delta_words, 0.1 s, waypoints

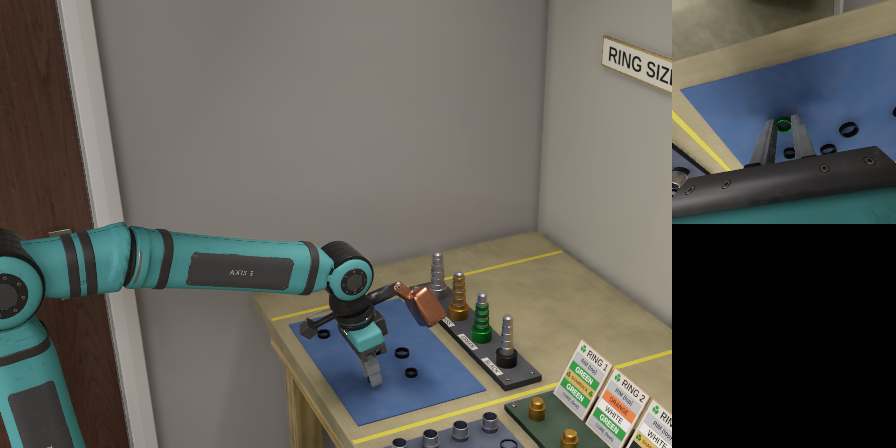R 20 980 1449, 19 98 8, -36 0 93, 21. Camera 999, -2 43 90, 100 4 0

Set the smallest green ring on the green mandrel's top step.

R right 48 up 61 away 27 tipaway 0 close 10
